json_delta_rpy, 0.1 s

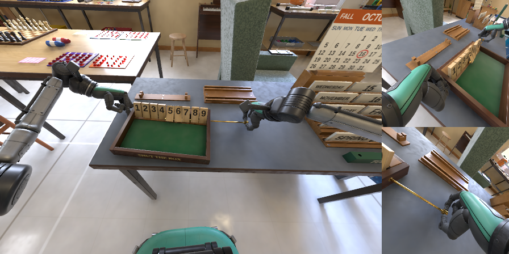R 528 -267 5, 1 0 -100, 99 -13 1, 1, tips 20 34 106, 21 56 108, 6 45 63, -11 43 56, -22 42 51. L 593 198 23, -57 -43 -70, -70 70 15, 0, tips 21 -44 80, 17 -46 124, 6 -43 74, -10 -40 66, -22 -39 60. Base. Head -5 33. Camera 220 -7 386, 63 -7 -77, -8 -100 3

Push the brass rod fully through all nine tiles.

{"right": {"position": {"x": -0.8, "y": -0.9, "z": -0.2}, "grip": 0.00}}
